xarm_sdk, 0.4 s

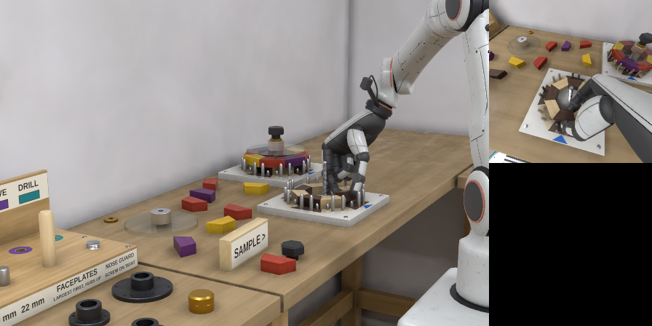R 476 -255 47, -24 46 -86, 95 -9 -31, 13, tips 22 42 177, 22 88 178, 10 64 89, -14 60 79, -31 59 72. Base. Camera -227 1308 503, 52 -83 -22, -85 -53 -1
arm.set_servo_cartesian([475.8, -254.8, 46.8, -160.4, -24.3, 76.4])
arm.set_gripper_position(79)
arm.move_thumb(21.6, 42.2, 176.5)
arm.move_index(21.7, 88.4, 178.0)
arm.move_middle(9.5, 64.1, 88.8)
arm.move_ring(-14.1, 60.4, 79.4)
arm.move_little(-30.9, 59.3, 72.3)
base.move(0.0, 0.0, 0.0)

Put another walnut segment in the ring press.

arm.set_servo_cartesian([475.2, -254.2, 43.8, -160.3, -24.4, 76.4])
arm.set_gripper_position(0)
arm.move_thumb(22.4, 57.9, 172.5)
arm.move_index(23.8, 74.2, 174.4)
arm.move_ring(-14.2, 60.8, 78.9)
arm.move_little(-30.2, 58.9, 72.8)
base.move(-0.1, -0.2, 0.0)
